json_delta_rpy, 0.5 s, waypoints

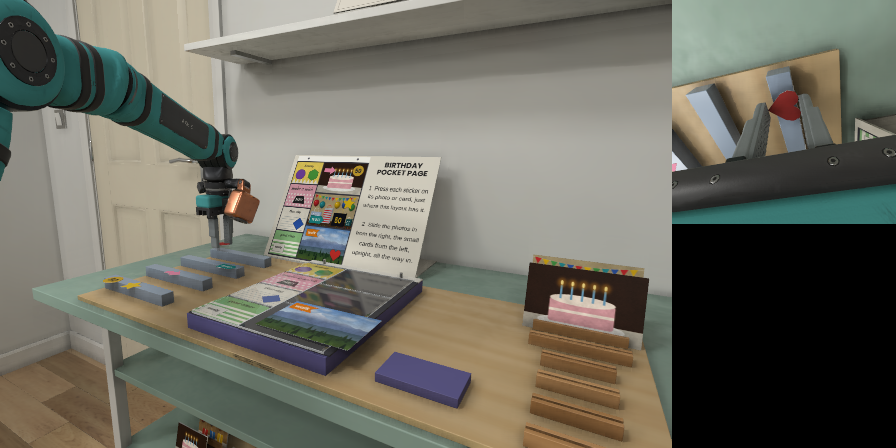R 872 73 53, 0 0 -100, 96 -28 0, 33. Camera -8 -464 288, 95 26 -19, 26 -97 0

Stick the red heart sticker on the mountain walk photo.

{"arm": {"position": {"x": -135.0, "y": -139.0, "z": 26.5}, "rotation": {"roll": 0.1, "pitch": -0.1, "yaw": 0.0}, "grip": 0.27}}
